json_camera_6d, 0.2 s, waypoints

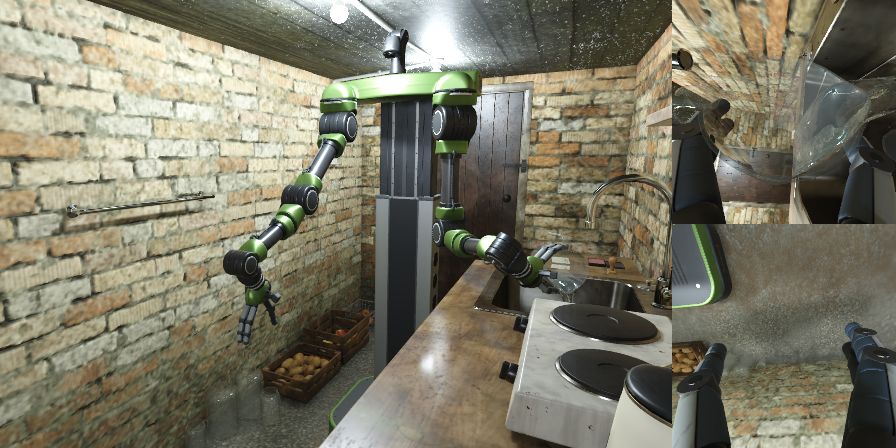R -233 321 1271, 1 99 17, -47 15 -87, 126, tips 0 -75 146, 12 74 147, -12 74 147. L 660 132 1235, 91 -5 41, 0 99 11, 117, tips 0 69 146, 12 -66 148, -12 -65 147. Camera 1326, -1 -99 -16
{"right": {"position": [-0.233, 0.321, 1.271], "rotation": [0.880, 0.073, -0.469, -0.475, 0.148, -0.868], "gripper": 0.126, "thumb": [0.000, -0.075, 0.146], "index": [0.012, 0.074, 0.147], "middle": [-0.012, 0.074, 0.147]}, "left": {"position": [0.660, 0.132, 1.235], "rotation": [0.408, 0.096, -0.908, 0.003, 0.994, 0.106], "gripper": 0.117, "thumb": [0.000, 0.069, 0.146], "index": [0.012, -0.066, 0.148], "middle": [-0.012, -0.065, 0.147]}}

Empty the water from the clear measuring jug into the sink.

{"right": {"position": [-0.233, 0.321, 1.271], "rotation": [0.880, 0.073, -0.469, -0.475, 0.147, -0.868], "gripper": 0.126, "thumb": [0.000, -0.075, 0.146], "index": [0.012, 0.074, 0.147], "middle": [-0.012, 0.074, 0.147]}, "left": {"position": [0.661, 0.127, 1.226], "rotation": [0.372, 0.215, -0.903, 0.013, 0.971, 0.237], "gripper": 0.102, "thumb": [0.000, 0.038, 0.151], "index": [0.012, -0.047, 0.152], "middle": [-0.012, -0.040, 0.150]}}
